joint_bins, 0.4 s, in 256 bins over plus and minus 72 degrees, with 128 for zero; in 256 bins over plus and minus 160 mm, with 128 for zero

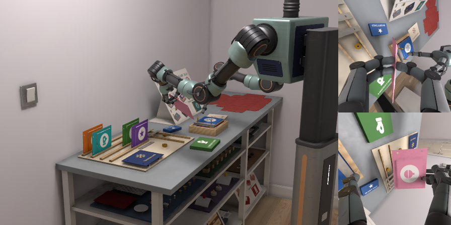R joints 33 -2 67 50 -95 -90, 590 -42 186, 1 78 -63, -13 63 77, 126, tips 0 -85 140, 12 84 141, -12 84 141. L joints 38 0 68 41 -94 88, 638 81 215, 13 -66 -74, -21 -75 63, 0, tips 0 10 129, 12 -7 130, -12 -7 130. Torso joints 816. Base. Camera -898 1633 741, 69 -68 -26, -70 -71 0

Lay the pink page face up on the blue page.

127 129 128 133 129 121 255 128 128 128 128 128 128 128 128 128 122 121 129 129 142 142 0 128 128 128 128 128 128 128 128 128 128 128 128 128
